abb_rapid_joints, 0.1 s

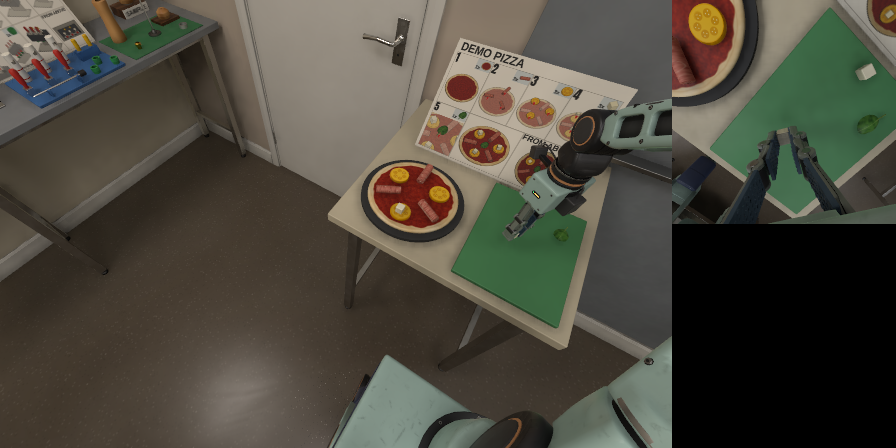R joints 20 41 34 102 -30 46 -29, 525 46 77, 0 0 -100, 84 -54 -1, 17. Torso joints 409. Base. Camera -22 175 673, 46 31 -83, 56 -83 0
MoveAbsJ [20.2,40.8,33.7,102.3,-29.7,46.3,-29.2], vmax, fine, tool0;
g_MoveTo 17.4;
Set_torso [409.4];
Set_base [0.0,0.0,0.0];

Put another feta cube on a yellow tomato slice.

MoveAbsJ [20.3,40.6,33.8,102.1,-29.5,46.7,-29.4], vmax, fine, tool0;
g_MoveTo 14.9;
